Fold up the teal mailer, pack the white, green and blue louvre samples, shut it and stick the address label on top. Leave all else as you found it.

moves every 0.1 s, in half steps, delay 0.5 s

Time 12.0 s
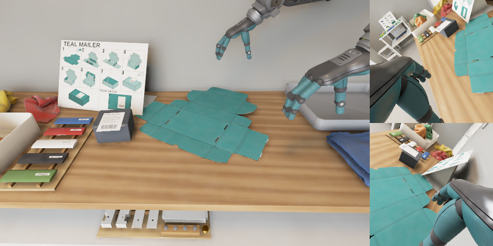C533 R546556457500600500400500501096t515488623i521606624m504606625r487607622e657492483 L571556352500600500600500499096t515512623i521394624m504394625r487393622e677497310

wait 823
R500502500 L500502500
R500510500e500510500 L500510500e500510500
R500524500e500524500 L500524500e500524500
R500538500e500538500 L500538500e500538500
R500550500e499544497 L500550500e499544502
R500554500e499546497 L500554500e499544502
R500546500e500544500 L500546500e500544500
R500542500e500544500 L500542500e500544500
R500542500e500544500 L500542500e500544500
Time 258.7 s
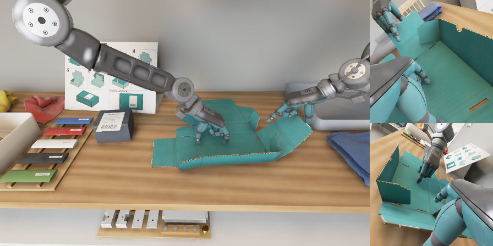C533 R583594394485599504405484527072t515488623i515606624m506543574r490540566e659473395 L522611391502600500400502497048t512497623i515410623m506456575r490460566e425512373

Li501508500
Lt500499501i499489500
Lt499500501i498485500
L500500500t499500500i499487499
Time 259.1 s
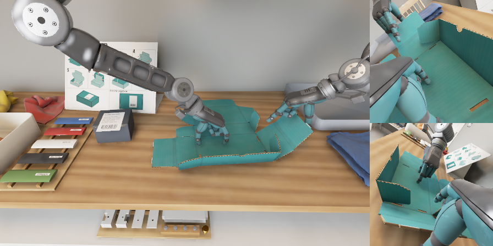C533 R583594394485599504405484527072t515488623i515606624m506543574r490540566e660474395 L522610391503600500400503497042t513494623i516418625m506456575r490460566e425512374

hold
Lt500500499
Lt500504500i500499500
Lt499505500
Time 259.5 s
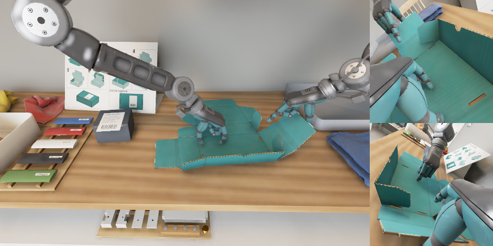C533 R583594394485599504405484527072t515488622i515606624m506543574r490540566e660473395 L523610391503600500400503497037t514489623i516417625m506456575r490460566e425512373

R500494500t500502501i500498501 Lt501508502i500497502
R498474499499500497500 Lt501507502
R499454502499500494500t500505502i500495502 Lt503505501
R497442501499500494500i500497501e518452509 Lt502503500
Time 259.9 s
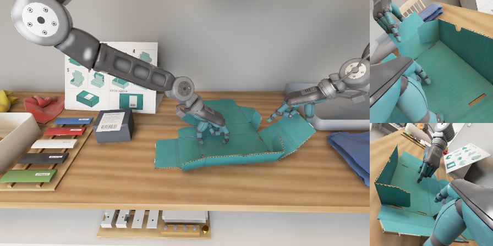C533 R583594394485599504405484527072t515488622i515606624m506543574r490540566e660473395 L522610391503600500400503497040t514489623i515411624m506456575r490460566e425512373

R493442500500498493500t500505501i500496501e517456518 L498500499501500503500
R484448499500498493500t500510502i500493502m500500499e511468516 L495496497500500507500t501502500
R472458496499496494500t500501500i500499500m500500501e506480506 L492480495500498504500t500502500
R457472494499494494500t500502500i500497500e497504493 L494450499499496502500t499501500
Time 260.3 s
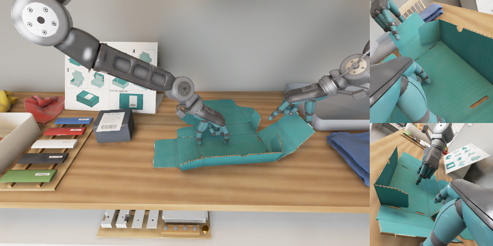C533 R583589394487599503405486527068t515490624i515603625m506543574r490540566e661469395 L523610391503600500400503497050t515497625i515408626m506456575r490460566e425512373

R442486495499492494500t500508501i500491501m500500499r500500499e493526493 L497426498500494500500t499499500
R432494493500492496500t500501500i500504499m500501500r500500501e487546502 L490420489500494500500
R427500492500490496500t500501499i500506498e483558501 L479424477500496500500
R422506489499488494500i500502497m500500501r500500501 L462440462
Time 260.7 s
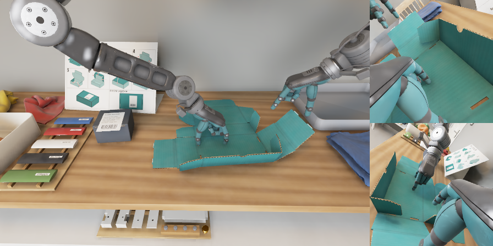C533 R580578394492600502404491525057t515498625i515597626m506543574r490540566e664462398 L522608391500600500400500497052t516499624i515408626m506456575r490460566e425511371

R417512486499488494500t500500499i500497498 L444464439500498500500
R420526488499488494500t500503499i500496498 L430484423
R432546488498490496500t500505500i500499499 L424492418
R452570494499492497500t500505500i500495500 L423492419
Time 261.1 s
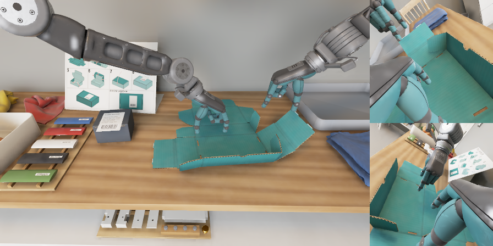C533 R567576392495600502402495520054t515500625i515593627m506544574r490540566e661470397 L519592389500600500400500493051t515498624i515408626m506456575r490460566e418504364

R474592496t500506500 L425492420
R489602498498498499500t500505500i500495500 L433500418
R498598499t500505500 L448514421
R502582501t500510500i500490500m500500498r500500499 L470524432
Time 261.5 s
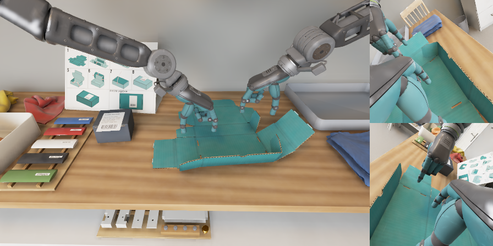C533 R551581390499600500401499512049t515502624i515589625m506544575r490540566e653487396 L505587374500600500400500492051t515498624i515408626m506456575r490460566e407490358

R501562498t500502500i500499500m500500499 L489528446
R502544501 L501524468
R502532501m500500501 L502512485
R502524501 L501504498
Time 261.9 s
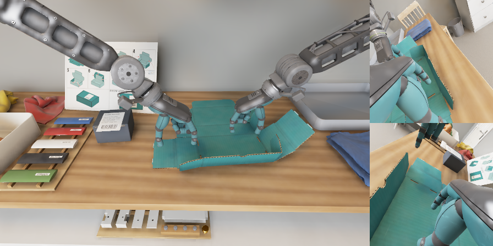C533 R547601389500600500400500510040t515508624i515584625m506544575r490540566e643499394 L491587357500600500400500492051t515498624i515408626m506456575r490460566e402477352

Ri500504500r500500501
R506524501i500505501
Ri500507501
Rt500502501
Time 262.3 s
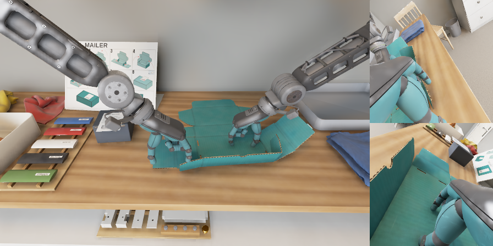C533 R547610389499600499400500510036t515511624i515580625m506544574r490540566e639503392 L490591350500600500400500492051t515498624i515408626m506456575r490460566e406476348

Ri500508501
Ri500509501
Rt501502501i501510501 L496498500
L493498500
Ri501511500
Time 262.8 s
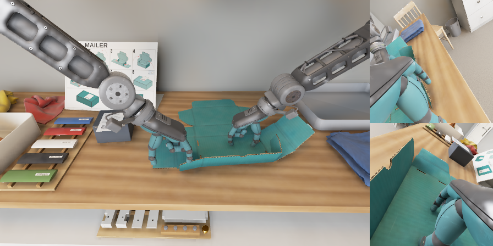C533 R547610389499600499401499510037t515509624i515579625m506544574r490540566e639503393 L490592350500600500400500492051t515498624i515408626m506456575r490460566e406476348

Ri500511500
Ri500512500
L498502499
R503524502502500497500i500512500 L502516497
R503524502501500494500i500513499 L503534495500498500500
